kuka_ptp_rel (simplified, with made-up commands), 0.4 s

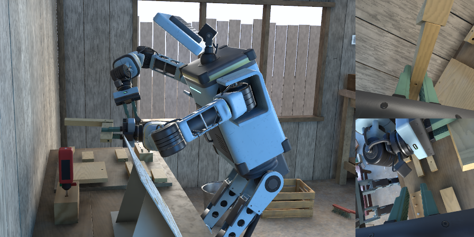R joints 140 42 -112 113 -47 54 155, 419 -75 1020, -18 54 -82, 96 -10 -28, 22. L joints 95 25 -101 119 -27 -91 20, 546 36 979, 99 -11 1, -1 -21 -98, 15. Torso joints 415. Base. Camera 658 1753 1405, -23 -95 -21, -97 23 2

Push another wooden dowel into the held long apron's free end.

R: PTP_REL {A1 4.79, A2 -6.59, A3 -7.49, A4 9.77, A5 -16.18, A6 0.19, A7 -2.50}
L: PTP_REL {A1 7.94, A2 -2.24, A3 -8.60, A4 -0.02, A5 4.63, A6 -3.77, A7 -22.09}
L: GRIP(0.0)
